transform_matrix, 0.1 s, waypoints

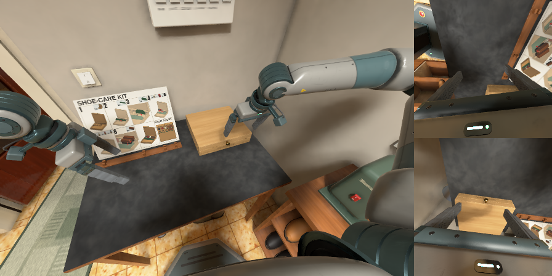R 529 -244 200, 34 5 -94, -14 99 0, 128. L 447 223 199, 13 -32 -94, 92 39 0, 128. Head -11 46. Camera 133 -16 598, 68 -14 -72, -20 -98 0
right matrix: -0.930 -0.140 0.340 0.529 -0.132 0.990 0.047 -0.244 -0.343 -0.001 -0.939 0.200; gripper: 0.128
left matrix: -0.369 0.920 0.134 0.447 0.863 0.392 -0.319 0.223 -0.346 -0.002 -0.938 0.199; gripper: 0.128
head: -0.201 0.800

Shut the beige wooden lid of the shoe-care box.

done
